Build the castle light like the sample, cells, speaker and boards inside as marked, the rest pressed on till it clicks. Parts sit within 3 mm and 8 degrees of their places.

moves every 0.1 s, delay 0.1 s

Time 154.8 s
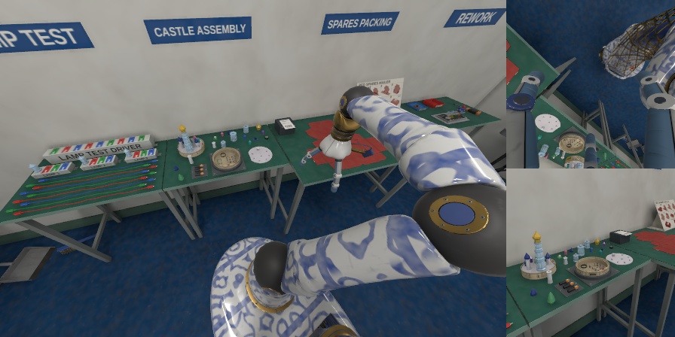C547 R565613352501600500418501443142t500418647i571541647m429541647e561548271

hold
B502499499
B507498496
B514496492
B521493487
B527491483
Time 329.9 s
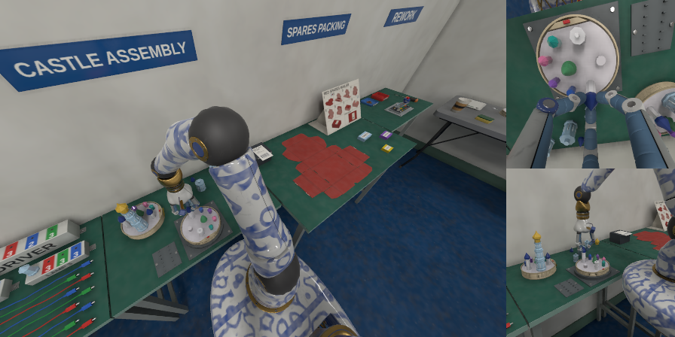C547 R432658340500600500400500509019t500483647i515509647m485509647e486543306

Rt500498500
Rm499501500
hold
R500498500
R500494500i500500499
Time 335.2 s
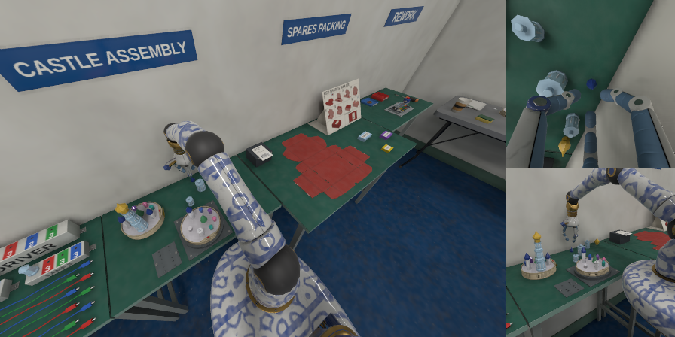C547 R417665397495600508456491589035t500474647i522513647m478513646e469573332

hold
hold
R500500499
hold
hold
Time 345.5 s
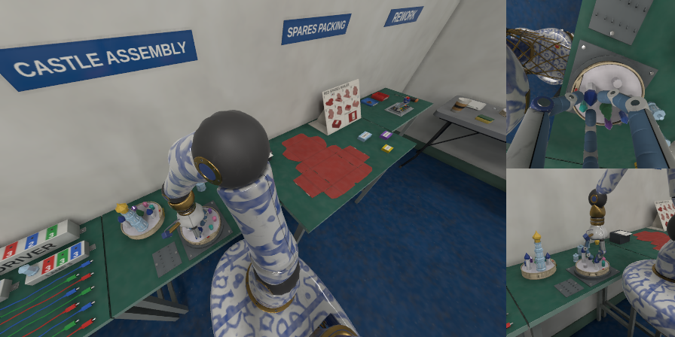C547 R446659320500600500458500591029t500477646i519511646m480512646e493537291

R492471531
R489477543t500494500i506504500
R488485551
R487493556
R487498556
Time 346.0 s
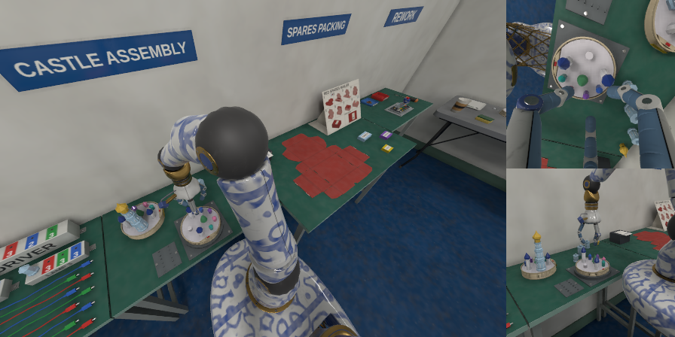C547 R441647341500600499458501591057t500464647i532518647m468519647e493537295

R487502557
R487506556
R487512555
R487517553
R489524545501500501500
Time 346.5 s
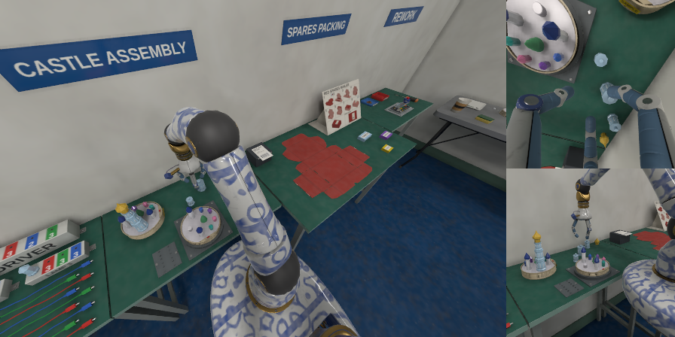C547 R434650372501600499458501591057t500463647i532518647m468519647e481549314

R491529536
R495526522
R497521509
R499512502
hold
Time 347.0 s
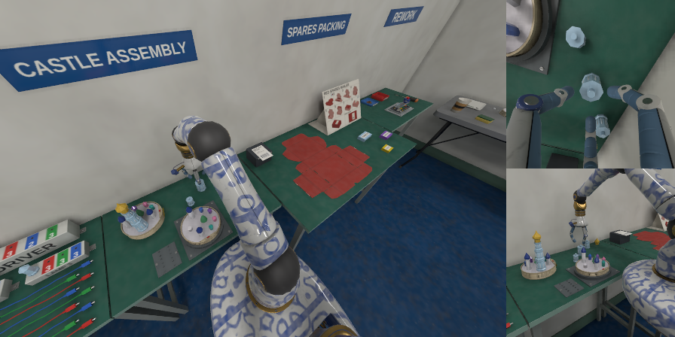C547 R431663386500600499458501591057t500463647i532518647m468519647e474563327

hold
hold
hold
R500507500
R499515501
R499521501
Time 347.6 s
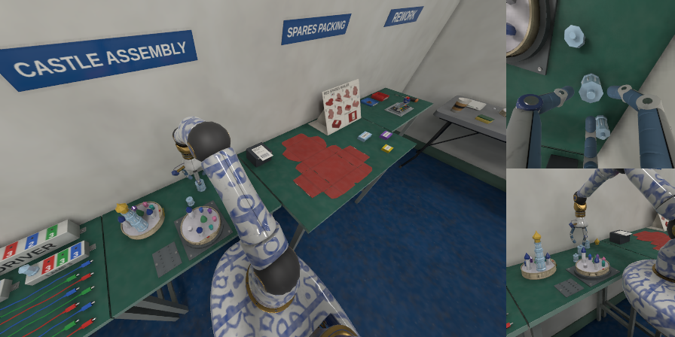C547 R431664386500600500458500591057t500463647i532518647m468519647e474563328

R500522500
R501518500
R500512500
R500507500
R500502500
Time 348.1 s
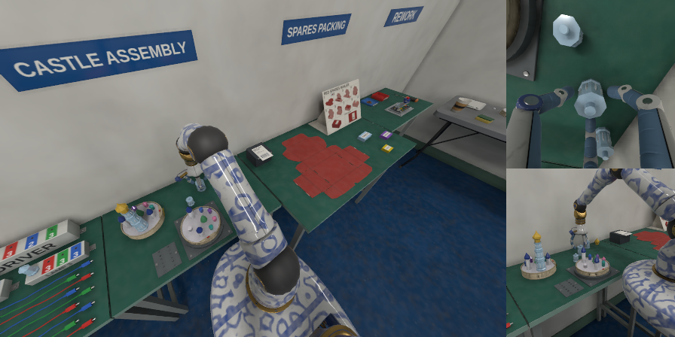C547 R431675386500600500458500591057t500463647i532518647m468519647e472568330

hold
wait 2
Rt500506500i495497500m505497500
Rt500511500i490494500m510494500
Rt500512500i490494500m510494500
Rt500504498i494497498m505497498
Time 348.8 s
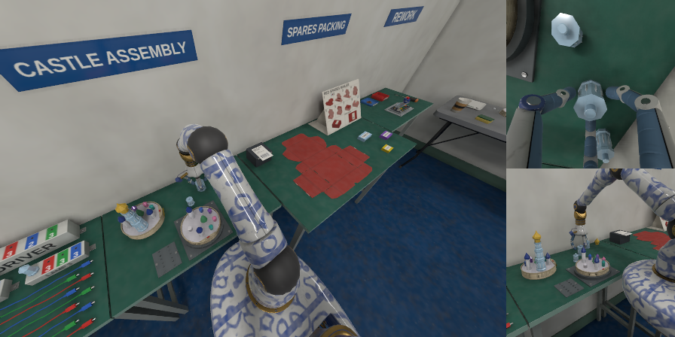C547 R431675386500600500458500591048t500469647i528516647m472516647e472568330

Rt500516493i480488490m520488490
Rt500528485i466480477m533481477
Rt500536478i459476465m542476466
Rt500537477i459476464m542477464
R500494500i459475464
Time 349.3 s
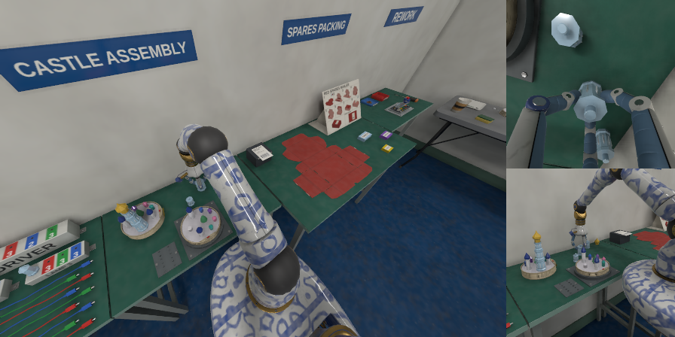C547 R431675386500600500458500591033t500476645i521513645m478512645e472568330

R500484499
R502471498t500535477m542476464
R504457497
R506447493
R510445488500500500500
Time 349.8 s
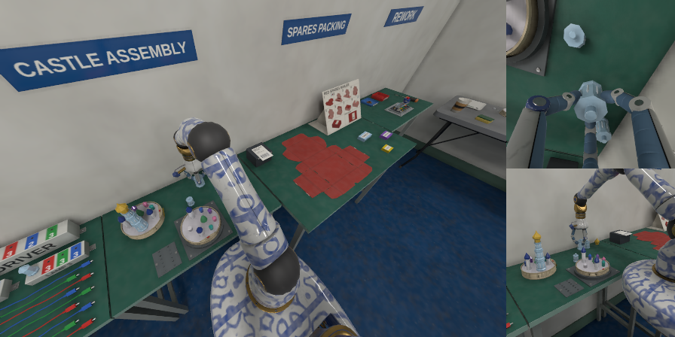C547 R432663385500600500458500591033t500476645i521513645m478512645e475562327

R514448480
R518452471
R518461461
R516471453i460473464
R512482447
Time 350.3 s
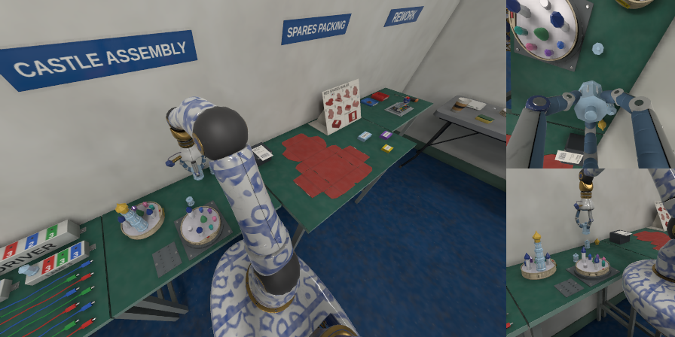C547 R439636372499600501458499591033t500476645i520513645m478512645e486545310

R507491442
R500500442
R493509443499500499500
R487520448
R482531454
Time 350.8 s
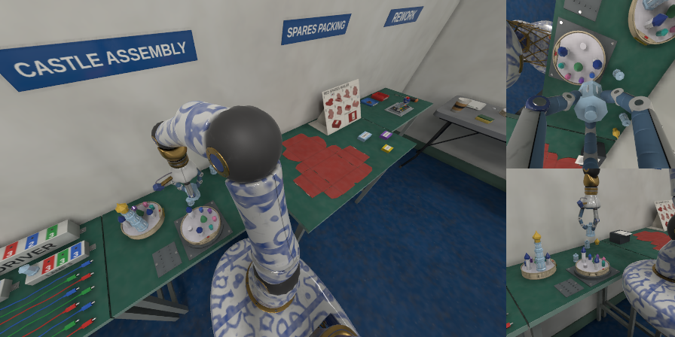C547 R440634338500600501458499591033t500476645i521513645m478512645e497536290

R483539466
R487544479
R492540489
R496530495
R499517499
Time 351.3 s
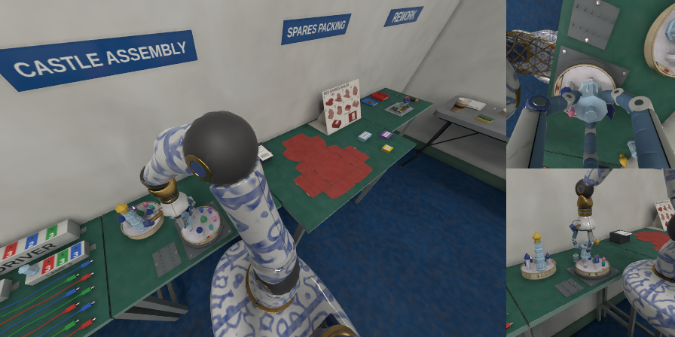C547 R433653325500600500458500591033t500476645i521513645m478512645e488539293

R500507500
hold
hold
hold
hold
R501503501
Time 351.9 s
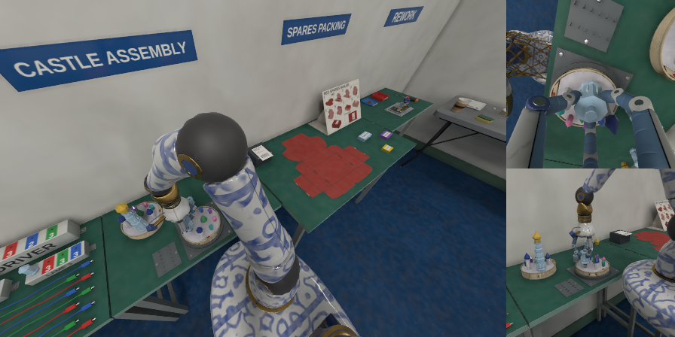C547 R433658325500600500458500591033t500476645i521513645m478512645e486540295

R501507501
R500508501
R500507500
R501507500
R500507500
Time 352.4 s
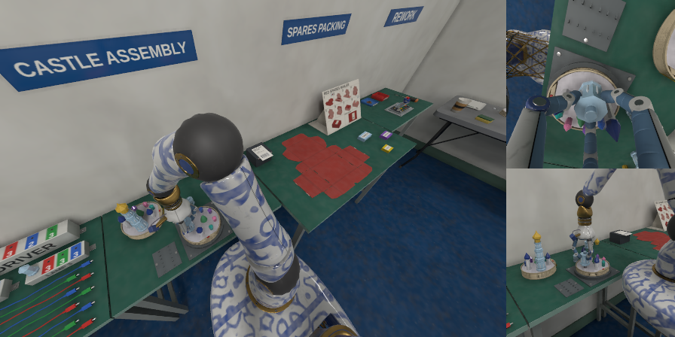C547 R433662325500600500458500591033t500476645i521513645m478512645e484541297

R500507500t500535478i460473463m542477464
R500507500
R500506500
R500505500
R500505500
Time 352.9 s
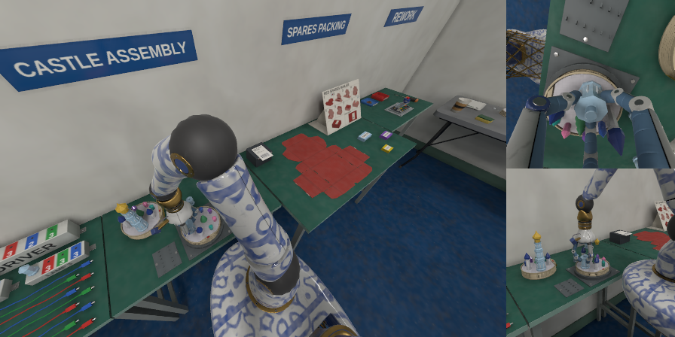C547 R433666325500600500458500591032t500476645i521513645m479513645e481542298

R500507500
R500509500
R500511500t500535477i459475463m541476464
R500512500
R500514500
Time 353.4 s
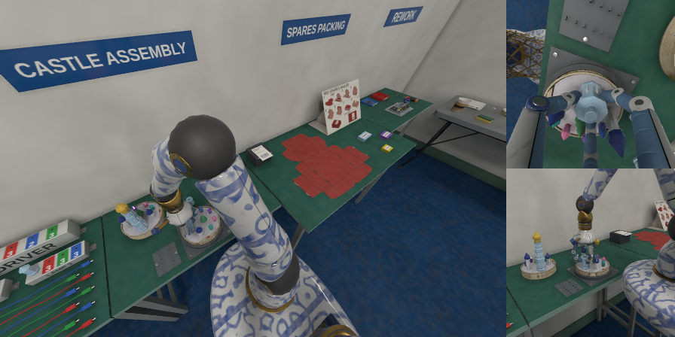C547 R433666325499600500458499591032t500477644i521513644m479513644e480543299

Ri459475465m541476465
hold
hold
R500508500t500519492i476485487m524486487
R500503500t500499500i499500500m501500500
R500502500i500500501m500500501
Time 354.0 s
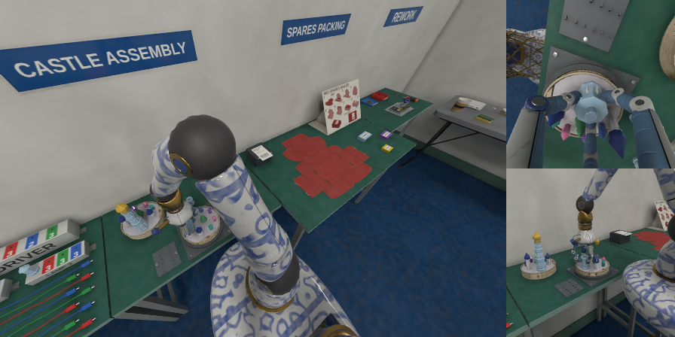C547 R433666325500600500458499591033t500476644i521513644m478513644e481542299

R500502500t500499500i501500500m499500500
R500501500t500499500i501500500m499500500
R500500500t500498500i501501500m499501500
R500499500t500493501i506503501m495503501
Rt500490502i508504501m493504501
Rt500493502
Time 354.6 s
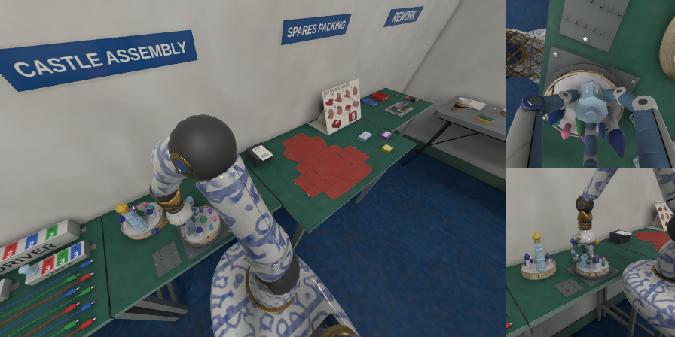C547 R433666325500600500458500591044t500470645i526516646m474515645e481542298

Ri504502501m496502501
hold
hold
R500490500i500499500
R500479501
R502467505i499499500
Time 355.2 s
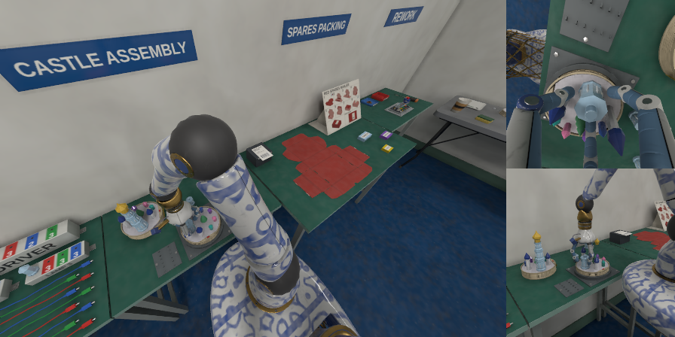C547 R433664325500600500458500591056t500465646i531518647m469518646e483542297

R502462513
R503471532
R505485549500500500500
R506494557501500500500
R507497557
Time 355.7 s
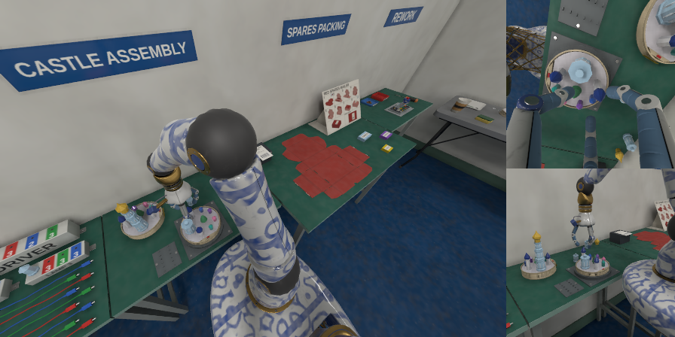C547 R435649341499600500458500591055t500465646i531517647m469518646e488540300

R507498558
R507501559501500501500
R507503558
R506504557
R506507557502501501500
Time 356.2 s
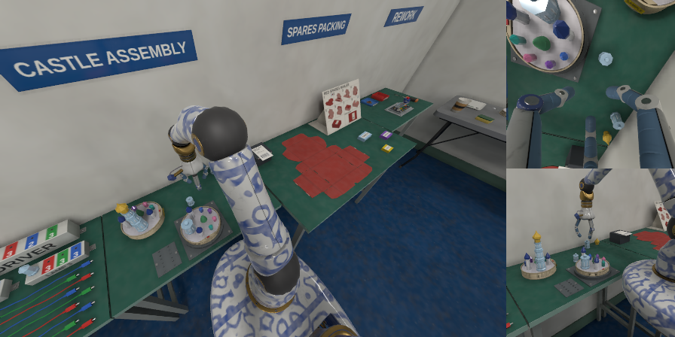C547 R439648370499600501458499591055t500465646i531517647m469518646e485547313

R506509557
R506512557
R505516554
R505521549502500501500
R504524540
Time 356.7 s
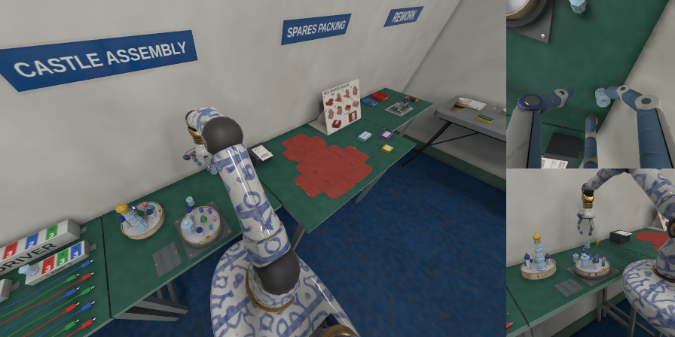C547 R443654402499600501459498591055t500465646i531517647m469518647e481564333

R502523526
R500520512
R499511504
hold
hold
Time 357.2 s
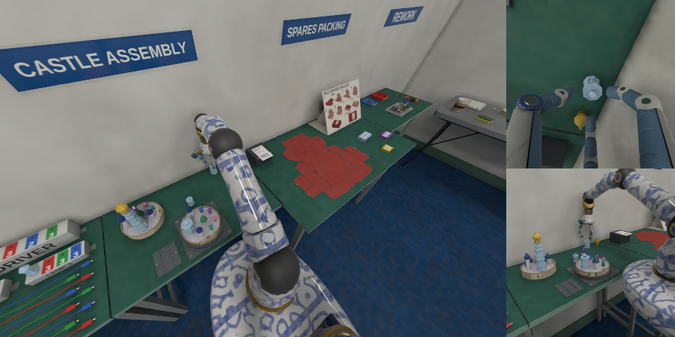C547 R444665414498600503458497591055t500465646i531517647m469518647e480578343

hold
hold
R498507501
R497515502
R497521502
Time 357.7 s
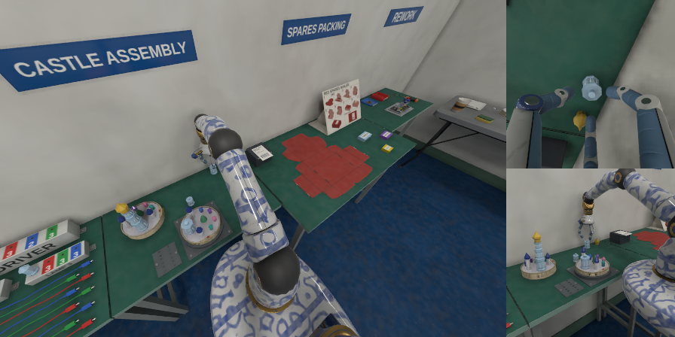C547 R443666414498600503458496591055t500465646i531517647m469518647e479578343

R499523501
R500520500
R500514500
hold
hold
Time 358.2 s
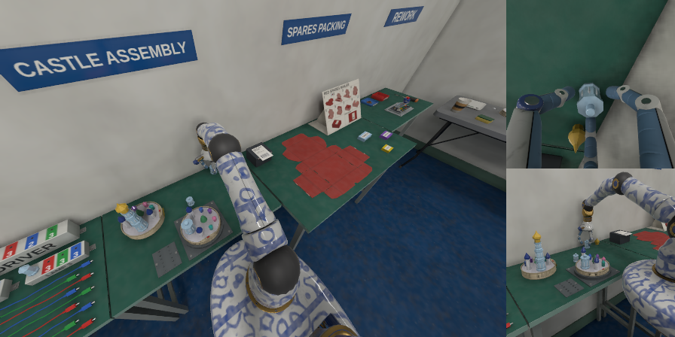C547 R443677415498600503458496591055t500465646i531517647m469518647e478584345

R501500500
hold
R500500500
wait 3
Rt500505500i495497500m505497500
Rt500511500i490495500m509494500
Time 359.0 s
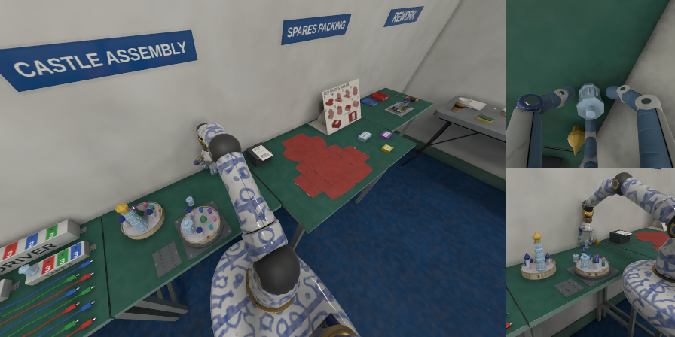C547 R443677415498600503458496591055t500465646i530517647m469518647e478584345

Rt500512500i489494500m510494500
Rt500511500i490494500m510494500
Rt500505499i493496498m507496498
Rt500516492i479488488m521488488
Rt500528483i466480474m534481475
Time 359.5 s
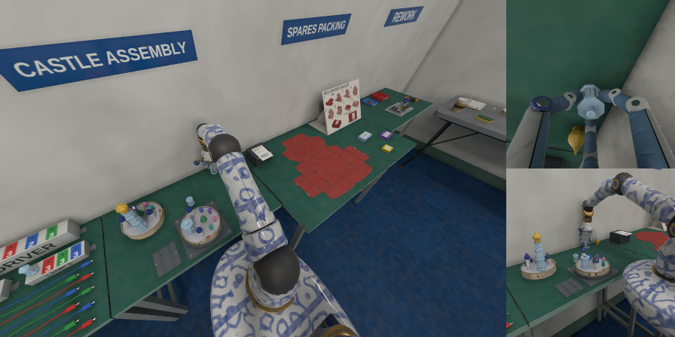C547 R443677415498600503458496591030t500477647i519511647m480512646e478584345

Rt500529483i465480473m534481474
R500494499t500524487i470483479m529483480
R500485498t500525486i468482476m530482478
R500473492i468481476m531481478
R499461483499500500500
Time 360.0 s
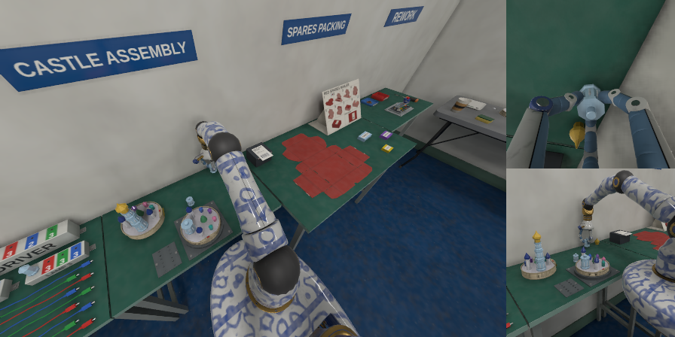C547 R443673414498600503458496591026t500479645i518511646m481511645e478582344

R498456471
R497459460499500499500t500529482i465479471m535480472
R496466452t500532479i461477465m538478467
R494472448t500535476i459476460m541476462
R494477445498500499500
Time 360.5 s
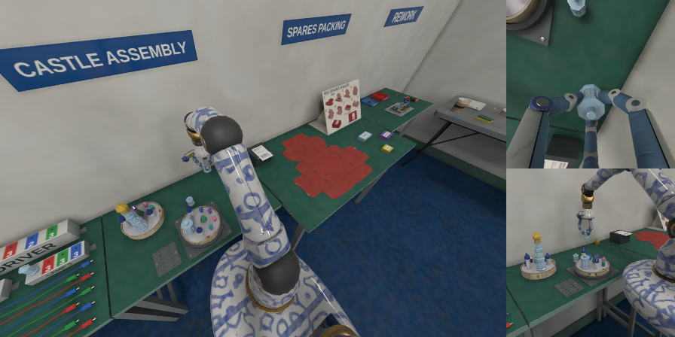C547 R441652394498600503459497591026t500480645i518511645m481511645e481561330

R495481443
R494485443
R494487441498500499500
R494490441
R494492442
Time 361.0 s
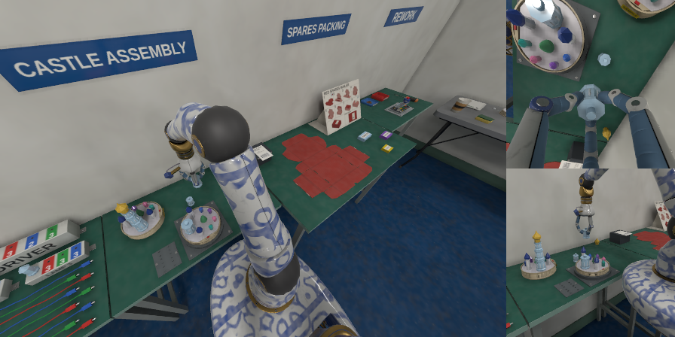C547 R438643363499600501458498591026t500480645i518511645m481511645e486544309

R494493442
R493495440498500499500
R494500445
R495505453
R496511466
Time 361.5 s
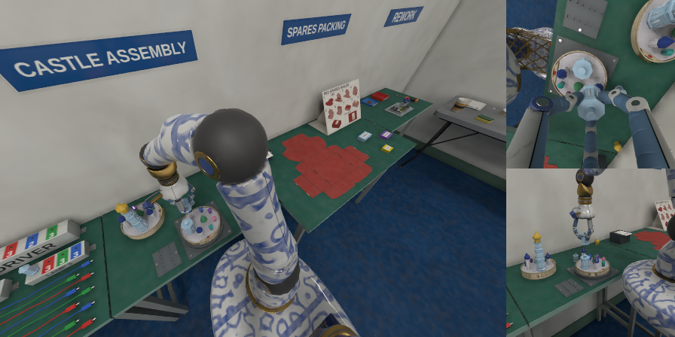C547 R434641332500600500459500591026t500480645i518511645m481511645e492537293

R498517485
R500515497t500532479i461476464m539477466
Rt500529482i464478469m536478471
R500501500t500526485i467480475m532480476
R500500500t500525486i469481476m531481478
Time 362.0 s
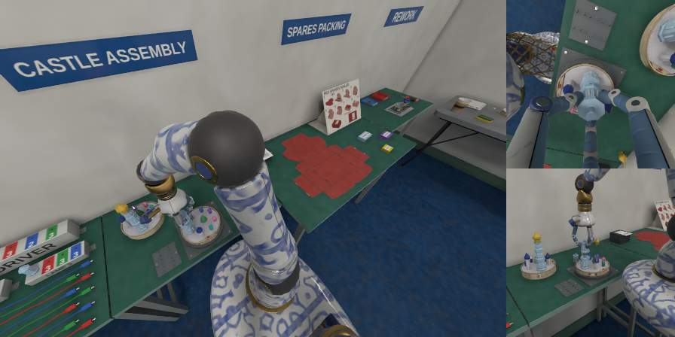C547 R433647325500600500459500591026t500480645i518511645m481511645e491537292

hold
hold
R500506500501500500500
R500512500
R500510500501500501500
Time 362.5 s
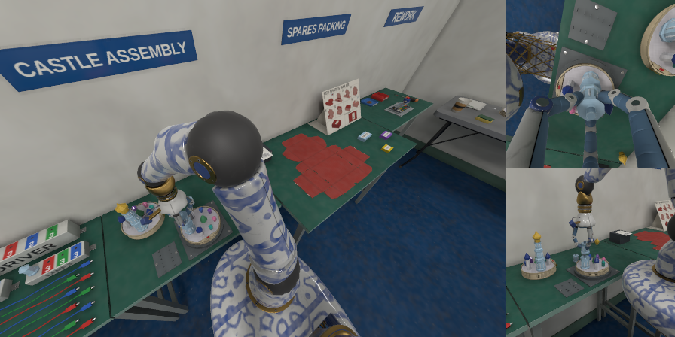C547 R433649325500600500459500591026t500479645i518511645m481511645e491537292

R500506500
R500505500
R500506500
R500505500
R500505500
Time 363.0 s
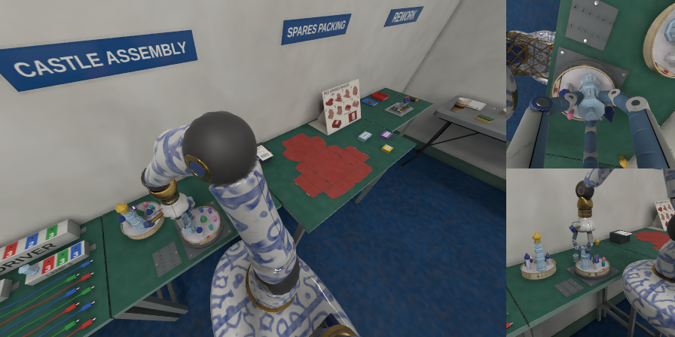C547 R433653325499600501459499591026t500479645i518511645m481511645e489538293

R500505500
R500505500
R500507500t500528483i465479472m535479473
R500509500t500532480i462477467m538477468
R500511500t500535476i459476461m541476462
R500513500
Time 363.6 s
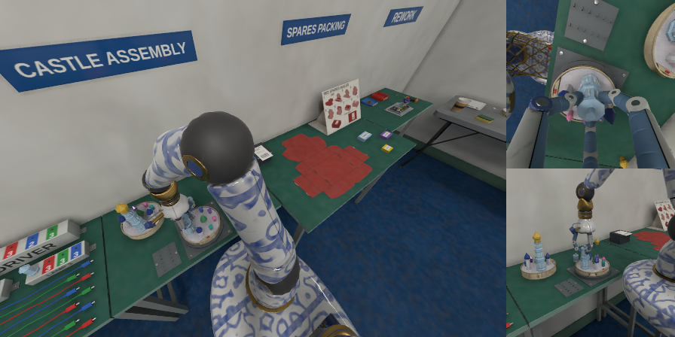C547 R433654325498600501459498591026t500480645i518511645m481511645e488539294

R500515500
R500516501i459476462m541476463
hold
hold
R500509501t500519491i476486486m524486486
R500504501t500501500i499500500m501500500
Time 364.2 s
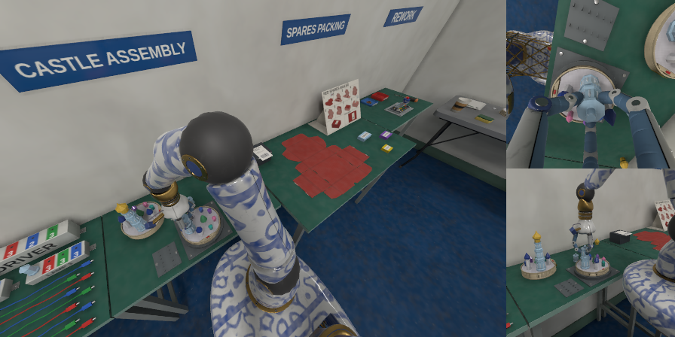C547 R432655325498600501459498591026t500480644i518511644m481511644e487539294

R500502500t500499500i500500501m500500501
R500502500t500499500i500501500m500501500
Rt500499500i501500500m499500500
R500501500t500498499i501501499m499501499
R500500500t500493500i507504500m495503500
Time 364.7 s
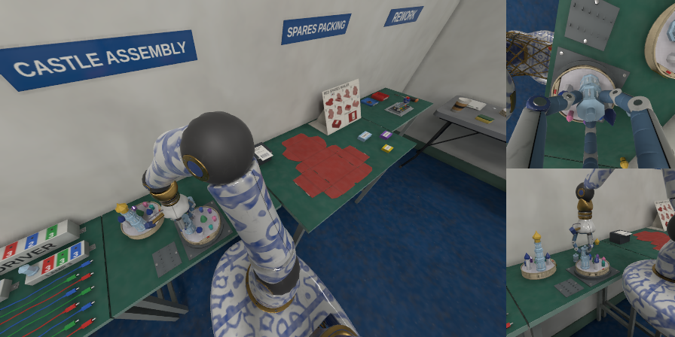C547 R433654325499600501459499591031t500477645i520512645m479512645e488539294

R500499500t500490501i508505501m493504501
Rt500493502
Ri503502501
Ri501500501m499501501
hold
